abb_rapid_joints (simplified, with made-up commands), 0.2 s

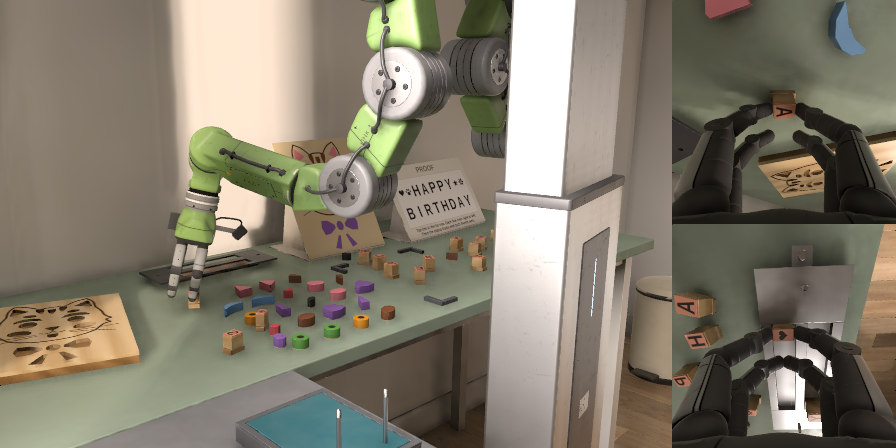R joints 95 -34 64 66 141 115 -121, 50 -530 799, -1 -2 -100, -98 22 0, 20, tips 18 -18 146, 18 18 147, -18 5 143, -18 -7 143. L joints 4 -11 27 86 128 116 92, 463 280 793, 11 24 -97, -73 68 9, 22, tips 18 18 147, 18 -20 147, -18 -19 147, -18 19 147. Torso joints 737. Base. Camera -449 1031 1170, 59 -78 -22, -80 -60 0
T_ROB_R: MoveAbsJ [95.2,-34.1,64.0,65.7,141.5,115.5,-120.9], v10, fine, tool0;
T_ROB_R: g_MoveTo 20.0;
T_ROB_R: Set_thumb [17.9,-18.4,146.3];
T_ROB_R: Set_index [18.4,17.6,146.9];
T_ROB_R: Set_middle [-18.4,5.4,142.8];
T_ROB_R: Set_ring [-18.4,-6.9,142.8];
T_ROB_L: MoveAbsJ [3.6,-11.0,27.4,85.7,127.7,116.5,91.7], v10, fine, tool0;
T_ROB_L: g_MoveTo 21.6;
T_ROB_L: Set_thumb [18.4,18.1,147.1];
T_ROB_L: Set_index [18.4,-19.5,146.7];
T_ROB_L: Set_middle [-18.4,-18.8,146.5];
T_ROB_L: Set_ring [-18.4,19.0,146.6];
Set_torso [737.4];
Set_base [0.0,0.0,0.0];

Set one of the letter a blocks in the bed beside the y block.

T_ROB_R: MoveAbsJ [95.2,-34.0,63.9,65.6,141.5,115.4,-120.9], v10, fine, tool0;
T_ROB_R: g_MoveTo 20.9;
T_ROB_R: Set_thumb [17.9,-19.3,146.3];
T_ROB_R: Set_index [18.4,17.9,146.6];
T_ROB_R: Set_middle [-18.4,6.8,142.7];
T_ROB_R: Set_ring [-18.4,-7.1,142.3];
T_ROB_L: g_MoveTo 0.0;
T_ROB_L: Set_thumb [18.4,3.5,140.0];
T_ROB_L: Set_index [18.4,2.8,136.7];
T_ROB_L: Set_middle [-18.4,2.7,136.9];
T_ROB_L: Set_ring [-18.4,-2.5,137.0];
Set_base [0.1,0.0,0.0];
